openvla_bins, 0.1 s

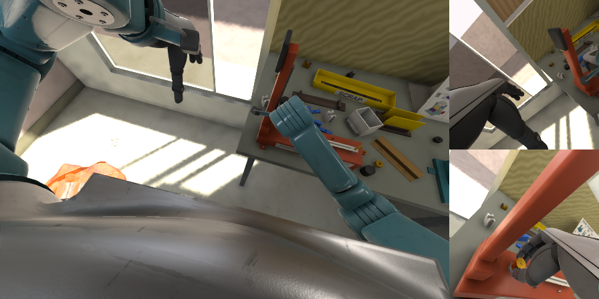R 210 -80 566, 6 37 93, 66 -71 24, 18, tips 15 27 124, 24 60 125, 7 61 125. L -77 -155 354, 0 43 90, -24 88 -42, 96, tips 15 12 123, 21 -106 124, 4 -106 125. Base. Camera 1360, 0 -43 -90

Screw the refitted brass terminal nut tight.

128 128 128 128 128 128 7 128 126 128 128 129 129 128 129 128 128 128 128 128 128 128 255 128 128 128 128 128 128 128 128 128 128 128 128
